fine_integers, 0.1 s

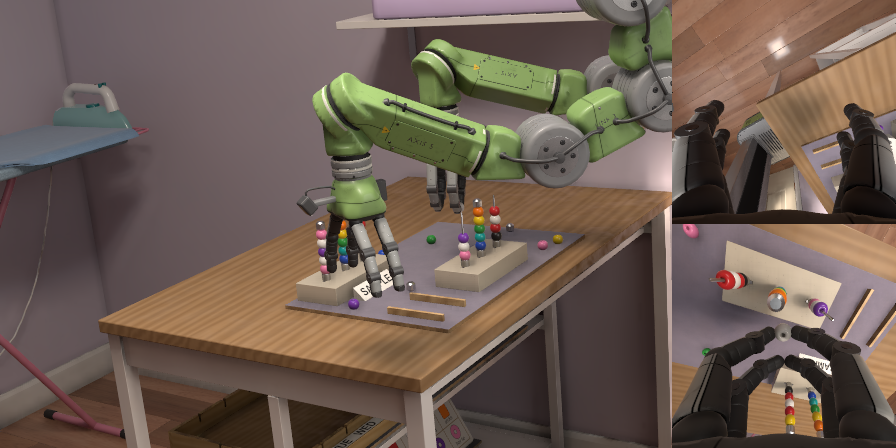R 475 16 144, 1 0 -100, -26 97 -1, 15, tips 18 -16 146, 18 15 146, -18 8 144, -18 -8 144. L 408 435 157, 0 -1 -100, 84 -54 0, 126, tips 18 74 147, 18 -74 147, -18 -74 147, -18 74 147. Base. Camera -432 1773 676, 53 -80 -27, -85 -52 -11
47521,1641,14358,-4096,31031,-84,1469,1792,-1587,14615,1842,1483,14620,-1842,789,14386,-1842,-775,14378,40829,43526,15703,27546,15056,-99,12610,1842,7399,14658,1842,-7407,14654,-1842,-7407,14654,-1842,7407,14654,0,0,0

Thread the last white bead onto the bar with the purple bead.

45401,5276,16891,-6538,30706,-58,35,1793,-1011,14421,1842,612,14317,-1842,745,14368,-1842,-730,14360,40846,43524,15704,27536,15049,-69,12610,1842,7401,14657,1842,-7409,14653,-1842,-7409,14653,-1842,7408,14653,4,-1,-1
